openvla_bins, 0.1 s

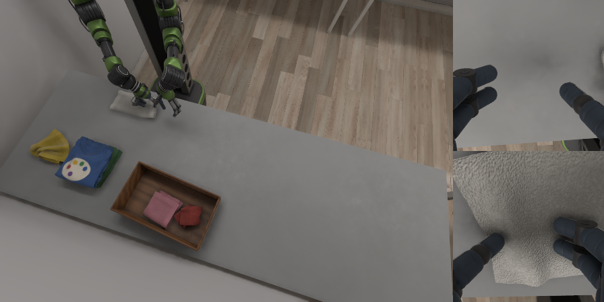R -437 -261 1190, -1 35 94, -97 -22 7, 46, tips 0 -32 146, 12 31 146, -12 31 146. L -286 -206 1062, -4 57 82, -86 -44 27, 60, tips 0 39 146, 12 -38 147, -12 -38 147. Base. Camera 1835, 1 -34 -94

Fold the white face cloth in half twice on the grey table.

127 127 128 128 128 128 76 128 130 128 128 127 128 128 127 128 128 128 128 128 128 128 122 128 128 128 128 128 128 128 128 128 128 128 128
